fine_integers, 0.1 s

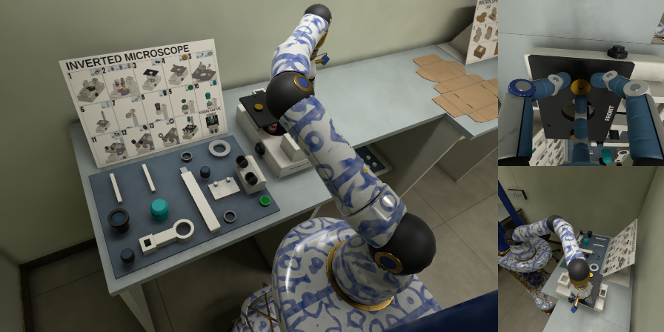R 603 -140 150, 0 0 -100, -91 42 0, 30, tips 0 -24 146, 19 11 145, -20 11 146. Base. Camera 11 409 754, 50 -37 -78, -44 -89 14
60340,-14022,14995,16910,-26444,0,3011,0,-2367,14598,1923,1136,14548,-2025,1124,14608,0,0,0

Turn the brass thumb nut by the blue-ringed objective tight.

60356,-14016,15268,21842,-22541,8,3312,0,-2467,14697,2072,1221,14637,-2185,1201,14605,-1,4,-1
